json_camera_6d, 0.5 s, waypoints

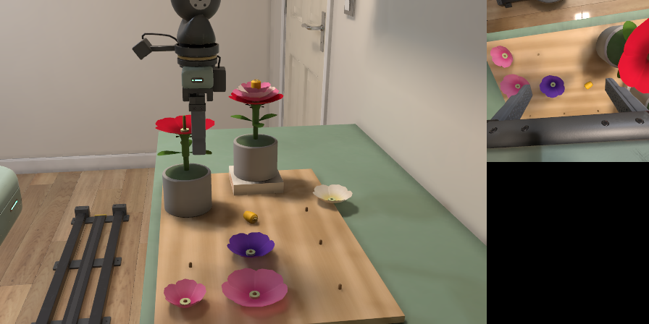R -74 -46 867, -1 93 38, -7 -38 92, 109. Base. Camera 1275, 0 -93 -37
{"arm": {"position": [-0.074, -0.046, 0.867], "rotation": [-0.997, 0.020, -0.072, -0.075, -0.375, 0.924], "gripper": 0.109}, "base": [0.000, 0.000, 0.000]}

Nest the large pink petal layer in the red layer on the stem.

{"arm": {"position": [-0.001, 0.115, 0.784], "rotation": [-0.999, -0.021, 0.049, 0.054, -0.372, 0.927], "gripper": 0.109}, "base": [0.000, 0.000, 0.000]}
